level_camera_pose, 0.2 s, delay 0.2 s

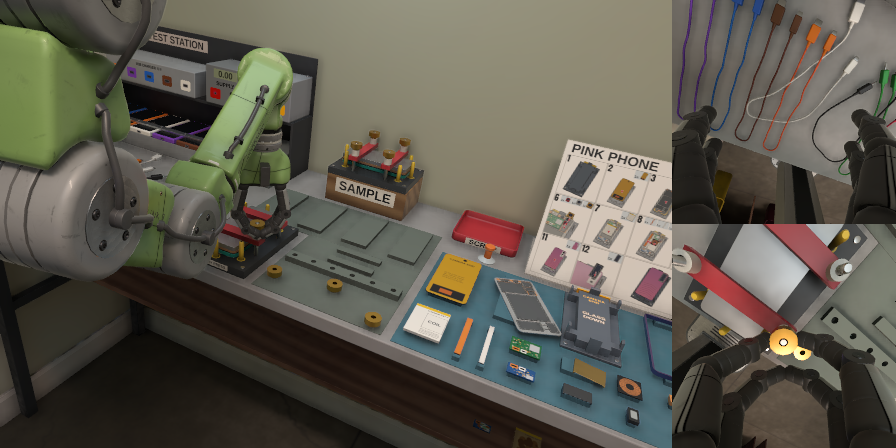R -87 418 751, 0 100 0, 97 0 24, 20, tips 18 -18 146, 18 18 146, -18 6 142, -18 -5 142. L -528 352 1074, 0 100 0, 100 0 -5, 126, tips 18 74 147, 18 -74 147, -18 -74 147, -18 74 147. Base. Camera 498, 5 46 88, 99 -11 0
R478604438500600500597500524020t500500500i500500500m500500500r500500500 L368588519500600500600500495126t500500500i500500500m500500500r500500500 B500500500

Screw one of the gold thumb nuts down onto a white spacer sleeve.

R478604438500600500597500525024t500497501i500503500m500503501r500497501 L368588518500600500600500495126
